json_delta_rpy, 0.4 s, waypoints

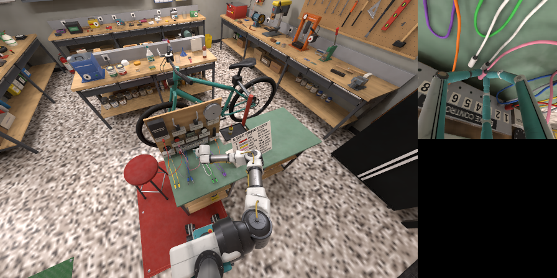R 681 -105 29, 45 18 -87, -23 97 8, 5, tips 0 -19 198, 3 1 199, -5 0 199. Base. Camera 13 -29 1166, 57 -17 -81, -30 -95 -1

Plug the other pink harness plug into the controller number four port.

{"arm": {"position": {"x": -0.2, "y": -1.7, "z": -0.7}, "rotation": {"roll": 0.2, "pitch": 0.3, "yaw": -0.4}, "grip": 0.08, "thumb": {"thumb_x": 0.0, "thumb_y": 10.3, "thumb_z": -3.0}, "index": {"index_x": -17.2, "index_y": -9.2, "index_z": -8.8}, "middle": {"middle_x": 18.2, "middle_y": -8.2, "middle_z": -8.9}}, "base": {"forward": 0.3, "left": 0.4, "turn_left": 0.0}}
